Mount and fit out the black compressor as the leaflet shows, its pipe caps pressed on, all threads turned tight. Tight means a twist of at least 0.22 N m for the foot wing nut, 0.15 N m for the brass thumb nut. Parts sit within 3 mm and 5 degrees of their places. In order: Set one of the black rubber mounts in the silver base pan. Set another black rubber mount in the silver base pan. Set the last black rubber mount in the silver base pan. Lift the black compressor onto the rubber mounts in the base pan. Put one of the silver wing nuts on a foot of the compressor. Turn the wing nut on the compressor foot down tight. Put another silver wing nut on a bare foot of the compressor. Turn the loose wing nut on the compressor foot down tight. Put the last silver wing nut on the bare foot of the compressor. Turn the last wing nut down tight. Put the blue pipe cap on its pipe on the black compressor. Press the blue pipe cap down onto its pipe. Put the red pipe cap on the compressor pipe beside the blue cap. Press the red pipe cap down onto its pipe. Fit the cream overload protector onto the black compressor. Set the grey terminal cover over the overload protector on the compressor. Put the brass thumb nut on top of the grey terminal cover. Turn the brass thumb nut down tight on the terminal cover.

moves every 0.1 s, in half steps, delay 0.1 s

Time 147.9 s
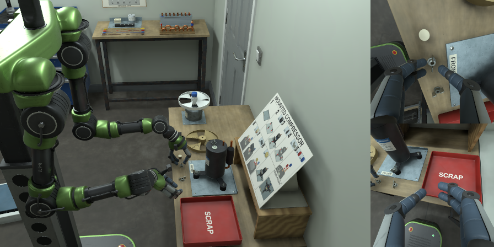C536 R493761492566571524534500406022t500480645i512519647m488519647e377734453 L497794568513599497597487480022t500520645i512481646m488481646e387737565

hold
hold
Lt500496500i500504500m500504500
Lt500495500i500505500
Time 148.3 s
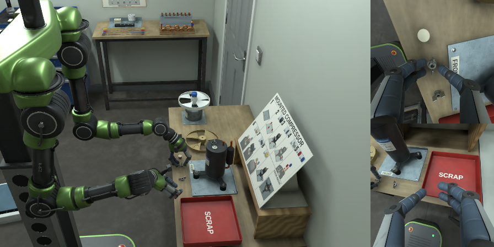C536 R493761492566571524534500406022t500480645i512519647m488519647e377734453 L497795568513599497597487480021t500519645i512481647m488482646e387737565

Lt500495500i500505500m500505500
Lt500495500i500505500m500505500
Lt500495500i500505500m500505500
Lt500495500i500505500m500505500
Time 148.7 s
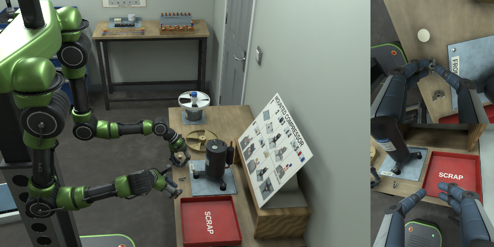C536 R493761492566571524534500406022t500480645i512519647m488519647e377734453 L497795568513599497597487480008t500513645i512488647m488488646e387737565

Lt500495500i500505500m500505500
Lt500495500i500505500m500505500
Lt500495500i500505500m500505500
Lt500498499i500502499m500502499
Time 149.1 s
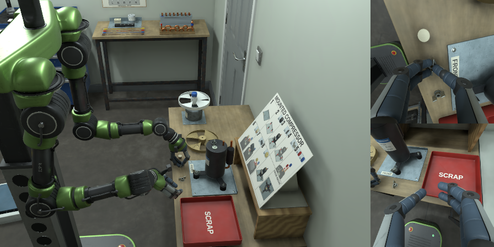C536 R493761492566571524534500406022t500480645i512519647m488519647e377734453 L497795568513599497597486480000t500509646i512492647m488492647e387737565

Lt500494496i500504497m500504497
Lt500490494i500507496m500507496
Lm500508496
Li500507497
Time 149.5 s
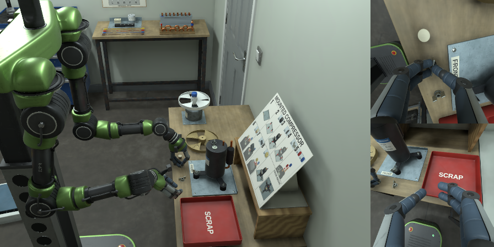C536 R493761492566571524534500406022t500480645i512519647m488519647e377734453 L497795568513599497597487480000t500507644i512493646m488492646e387737565

hold
L500490500
L504472501501502499500
L521454503
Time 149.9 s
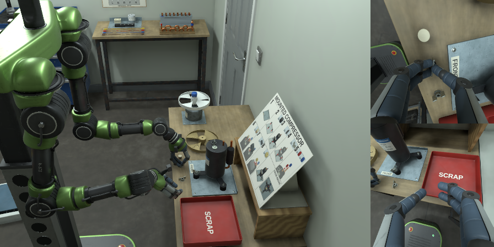C536 R493761492566571524534500406022t500480645i512519647m488519647e377734453 L498794568513599497597486479000t500507644i512493646m488493646e387737565

L548444507500504500500
L578442510500506500500
L602446513
L612450514500506500500
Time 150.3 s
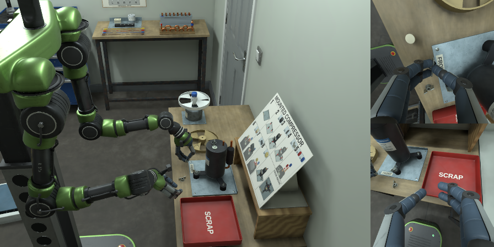C536 R493761492566571524534500406022t500480645i512519647m488519647e377734453 L509785569513599497596486476000t500507644i512493646m488493646e398737566

L617454515
L614460513500506500500
L608470513
L588490511500504500500
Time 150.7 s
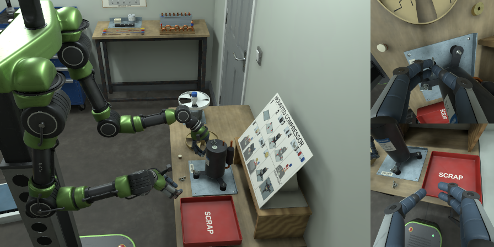C536 R493761492566571524534500406022t500480645i512519647m488519647e377734453 L528778571513599497596487474000t500507644i512493646m488493646e419733569

L558512508
L527522503
hold
hold
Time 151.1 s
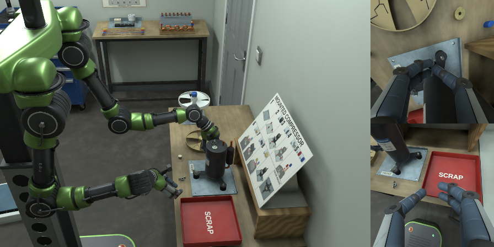C536 R493761492566571524534500406022t500480645i512519647m488519647e377734453 L536781572512599496595487473000t500507644i512493646m488493646e426730569

hold
hold
hold
L511500500
L524500498500502497500
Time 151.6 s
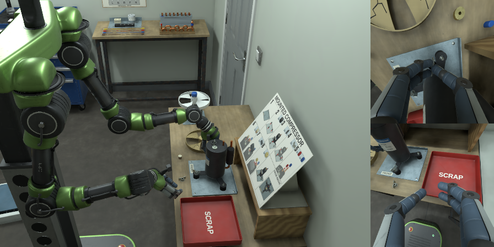C536 R493761492566571524534500406022t500480645i512519647m488519647e377734453 L536781572513599497595487473000t500507644i512493646m488493646e426730569

L535502497
L539506496
L532510497
L520516499500500500500
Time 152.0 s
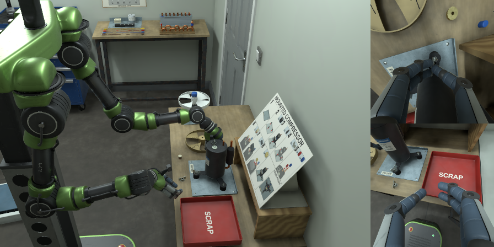C536 R493761492566571524534500406022t500480645i512519647m488519647e377734453 L542782571514599496595486472000t500507644i512493646m488493646e432728570

hold
L500506500
hold
hold
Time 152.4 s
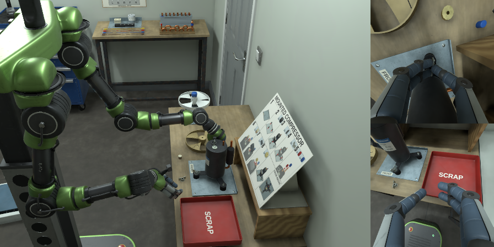C536 R493761492566571524534500406022t500480645i512519647m488519647e377734453 L544784571513599496595486472000t500507644i512493646m488493646e433727570

hold
L499504499
L496508499
L496512499t500492497i500507497m500508497
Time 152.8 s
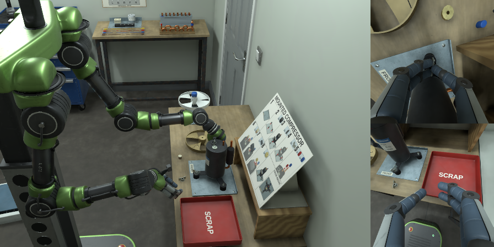C536 R493761492566571524534500406022t500480645i512519647m488519647e377734453 L544785571513599496595486472000t500507644i512493646m488493646e433727570

L496512499
L499508499
L499504499
hold
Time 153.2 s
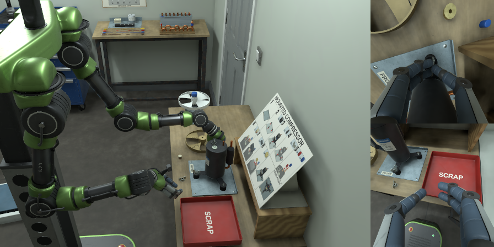C536 R493761492566571524534500406022t500480645i512519647m488519647e377734453 L544786571514599496595486472000t500507645i512493646m488493646e433727570

hold
L497500500t500496498i500504498m500504498
L497498500t500499500i500501500m500501500
L497498503t500502500i500498500m500498500
Lt500503500i500497500m500497500
L497500503497500500500t500504500i500496500m500496500
L497500503493500499500t500509500i500492500m500492500
L499502504490500496500t500519500i500484500m500485500
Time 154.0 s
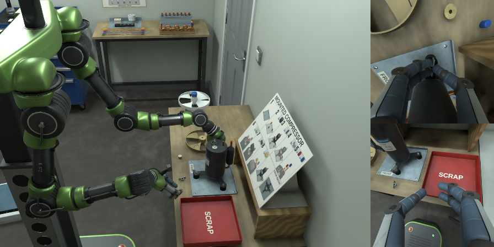C536 R493761491566571524534500406022t500480645i512519647m488519647e377734453 L543786572513599495595486472004t500511645i512489646m488489646e433727570

L499502504488500495500t500523500i500479500m500479500
L497502503488500495500t500516500
L496502502490500496500
L493502502490498496500i500496500
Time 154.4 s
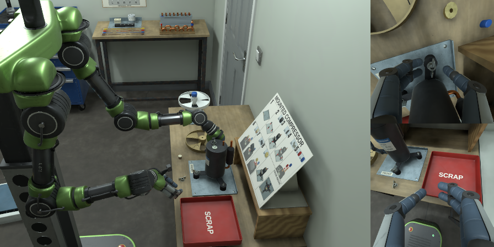C536 R493761492566571524534500406022t500480645i512519647m488519647e377734453 L544787572516598489595482473047t500533645i512469646m488469646e432728571

L490502502490498496500
L490502502488498495500
L490502502488500495500
L490504502488500495500
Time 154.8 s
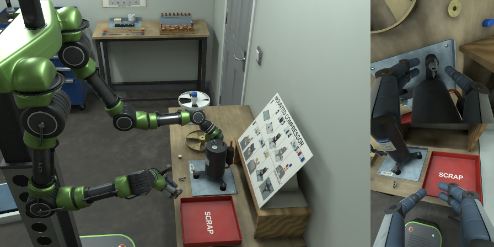C536 R493761492566571524534500406022t500480645i512519647m488519647e377734453 L542788572518597483594478476050t500534645i512467646m488467646e430728572

L490504502490500496500
L490504502490498496500
L489504500490498496500
L486502495
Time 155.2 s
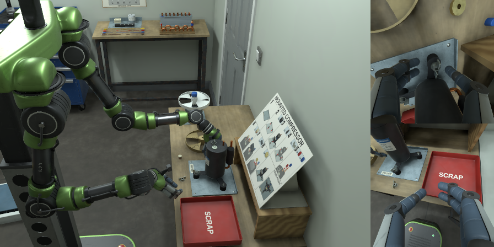C536 R493761492566571524534500406022t500480645i512519647m488519647e377734453 L541788573520595478594475477050t500534645i512467646m488467646e429729573

L484500488496500499500
L482498481
L479498478
L474500481
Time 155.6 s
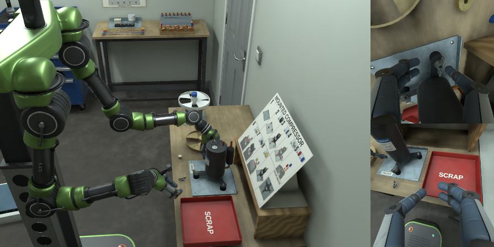C536 R493761492566571524534500406022t500480645i512519647m488519647e377734453 L539789571521594475594473478050t500534645i512467646m488467646e425731572

L470498488
L466498498
L466498507
L470500518t500497500
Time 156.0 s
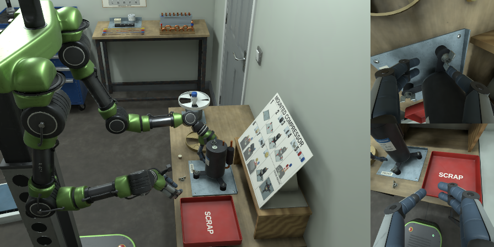C536 R493761492566571524534500406022t500480645i512519647m488519647e377734453 L534789569521594475594473478052t500537645i512467646m488467646e420732571

L477500525
L487500532t500496500
L497498533t500495500
L510498534
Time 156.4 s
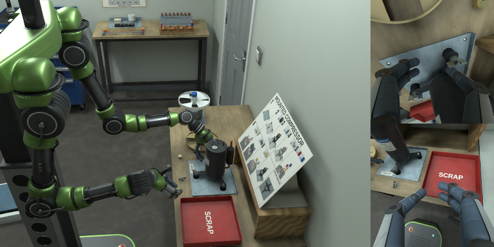C536 R493761491566571524534500406022t500480645i512519647m488519647e377734453 L531789573521594475594473478051t500536646i512467646m488467646e419733572

L518498530
L526500522
L532500513
L533498500t500502500
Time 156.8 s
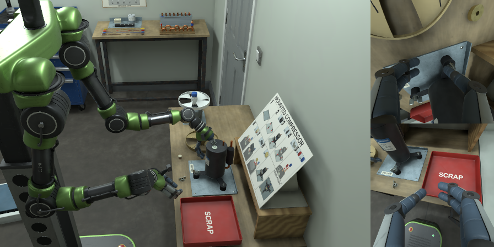C536 R493761492566571524534500406022t500480645i512519647m488519647e377734453 L534789577521594475594473478046t500530645i512467646m488467646e423731574

L532498489
L526498478t500504500
L520498470t500507501
L509498464t500508501
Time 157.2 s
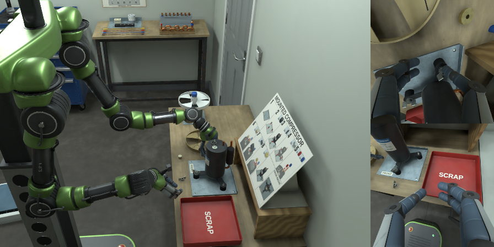C536 R493761492566571524534500406022t500480645i512519647m488519647e377734453 L539789576521594475594473478045t500529645i512467646m488467646e427730574

L497498462t500507501
L486498465t500506501
L476498470
L467500480t500501500
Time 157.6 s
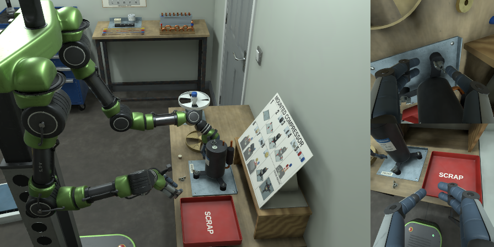C536 R493761492566571524534500406022t500480645i512519647m488519647e377734453 L539789571521594475594473479053t500538646i512467646m488467646e425731572

L463500490t500498500
L463500501t500497500
L468498511t500495499
L474498522
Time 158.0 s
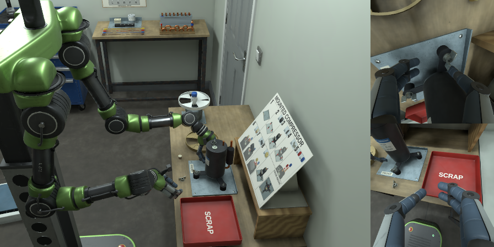C536 R493761492566571524534500406022t500480645i512519647m488519647e377734453 L533789569521594475594473478055t500539646i512467646m488467646e420733571

L483498530t500494499
L493500534t500494499
L503500535t500494500
L514500532t500495500
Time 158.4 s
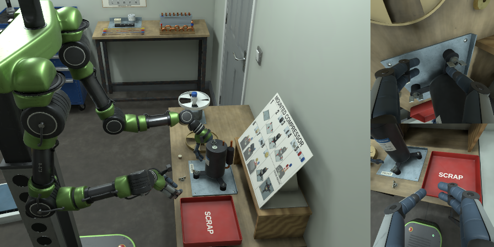C536 R493761491566571524534500406022t500480645i512519647m488519647e377734453 L531789574521594475594473478051t500535645i512467646m488467646e419733572

L524498525
L530498514
L533498506t500501500
L532498495
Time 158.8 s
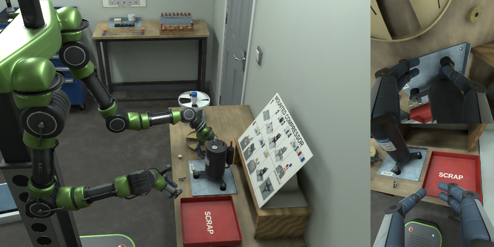C536 R493761492566571524534500406022t500480645i512519647m488519647e377734453 L535789577521594475594473478045t500529645i512467646m488467646e424731574

L529498483t500504500
L522498474t500506501
L513498468t500508501
L502498466t500508501
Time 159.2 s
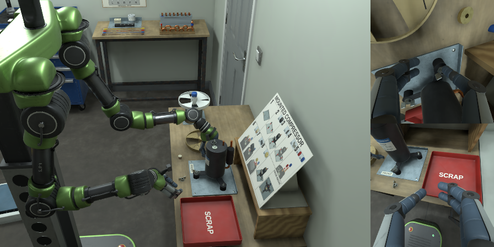C536 R493761492566571524534500406022t500480645i512519647m488519647e377734453 L539789576521594475594473478045t500529645i512467646m488467646e427730574

L493500469t500507501
L491498475t500505501
Lt500503501
hold
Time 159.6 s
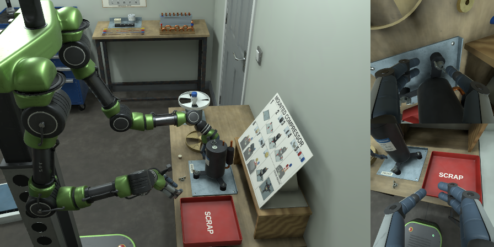C536 R493761492566571524534500406022t500480645i512519647m488519647e377734453 L539789571521594475594473479053t500538646i512467646m488467646e426730572

Lt500499500
Lt500497500
hold
Lt500496499
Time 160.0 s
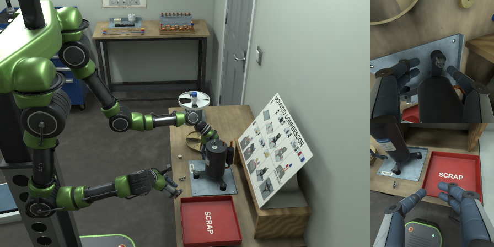C536 R493761492566571524534500406022t500480645i512519647m488519647e377734453 L539789571521594475594473478054t500538646i512467646m488467646e426730572

Lt500496499
L494500497t500495499
L488500492
L481500488t500495499
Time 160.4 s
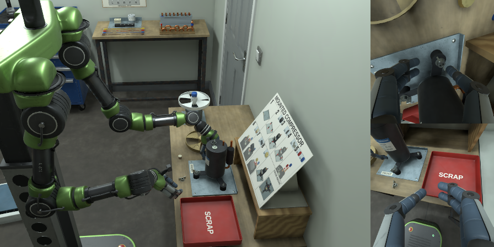C536 R493761492566571524534500406022t500480645i512519647m488519647e377734453 L539789571521594475594473478052t500536646i512467646m488467646e426731572

L473498488
L469498493
L466498501t500496500
L469498513
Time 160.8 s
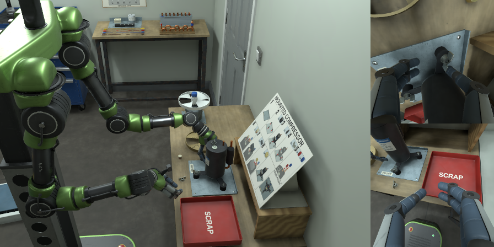C536 R493761492566571524534500406022t500480645i512519647m488519647e377734453 L535789569521594475594473478050t500535645i512467646m488467646e421732571

L474498522
L484498529
L493500531
L503500532
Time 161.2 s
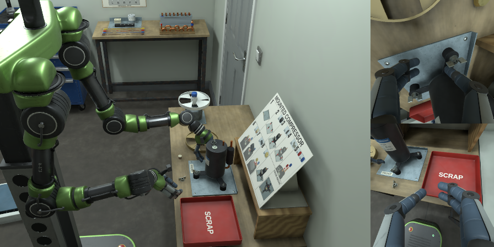C536 R493761491566571524534500406022t500480645i512519647m488519647e377734453 L531789572521594475594473478049t500533645i512467646m488467646e419733572

L513500531
L521498525t500499500
L528498517
L530498506t500502500
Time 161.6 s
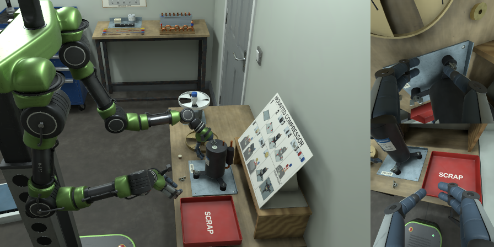C536 R493761492566571524534500406022t500480645i512519647m488519647e377734453 L533790577521594475594473478046t500530645i512467646m488467646e422732574

L532498497t500503500
L529498486t500504500
L523498478t500506501
L514498470t500508501
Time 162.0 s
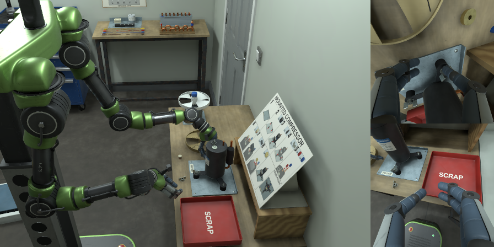C536 R493761492566571524534500406022t500480645i512519647m488519647e377734453 L538790577521594475594473478045t500529644i512467646m488467646e427730574

L506498464
L496498463t500507501
L486498465
L475500471
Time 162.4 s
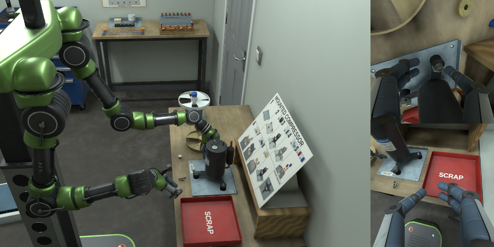C536 R493761492566571524534500406022t500480645i512519647m488519647e377734453 L540790572521594475594473479052t500537646i512467646m488467646e426730572

L468500479t500500501
L466500490t500498500
L466498501t500496499
L468498511t500495499
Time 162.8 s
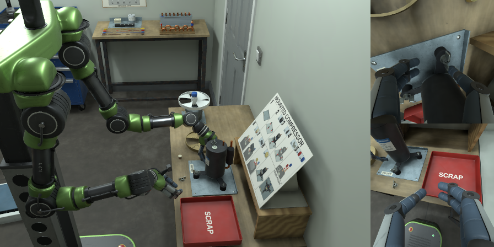C536 R493761492566571524534500406022t500480645i512519647m488519647e377734453 L535790569521594475594473478055t500540646i512467646m488467646e421732571

L473500521t500494499
L481500529
L491500533t500494499
L501498534t500494499
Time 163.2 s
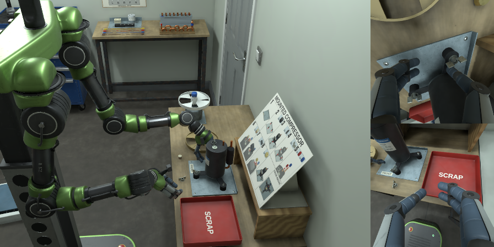C536 R493761491566571524534500406022t500480645i512519647m488519647e377734453 L531790572521594475594473478052t500537646i512467646m488467646e419733572

L511498532t500495500
L521498527
L528498517
L531500507
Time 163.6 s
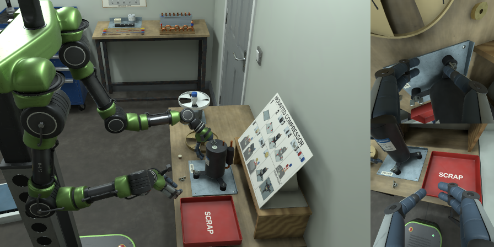C536 R493761492566571524534500406022t500480645i512519647m488519647e377734453 L533790577521594475594473478046t500530645i512467646m488467646e422732574

L532498497t500502500
L529498486t500504500
L523498478t500506501
L516498471t500508501
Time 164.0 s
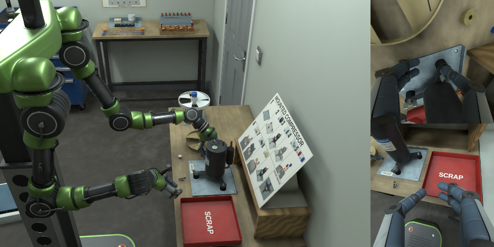C536 R493761492566571524534500406022t500480645i512519647m488519647e377734453 L538790577521594475594473478043t500528644i512467646m488467646e427730574

L507498466t500508501
L496498463t500507501
L484498464t500506501
L475500471
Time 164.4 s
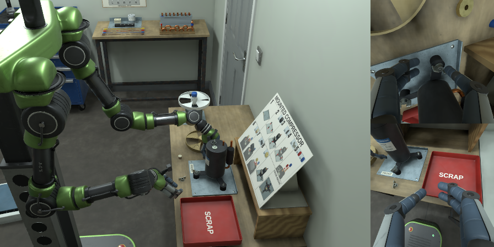C536 R493761492566571524534500406022t500480645i512519647m488519647e377734453 L540790572521594475594473479052t500536646i512467646m488467646e426730573

L470500480t500501500
L467500491t500499500
L466498498t500497500
L470498505t500495499
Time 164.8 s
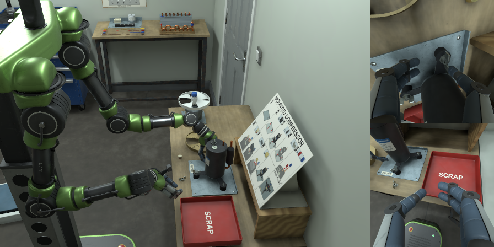C536 R493761492566571524534500406022t500480645i512519647m488519647e377734453 L535790569521594475594473478056t500540646i512467646m488467646e421732571

L474498511t500494499
L479500516t500493499
L485498519t500492499
L488500519t500490499
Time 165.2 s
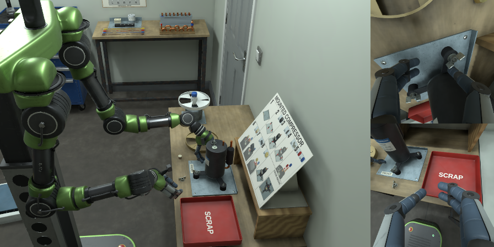C536 R493761491566571524534500406022t500480645i512519647m488519647e377734453 L532790571521594475594473478056t500540646i512467646m488467646e419733571

Lt500489499
Lt500488499
Lt500487498
Lt500485498
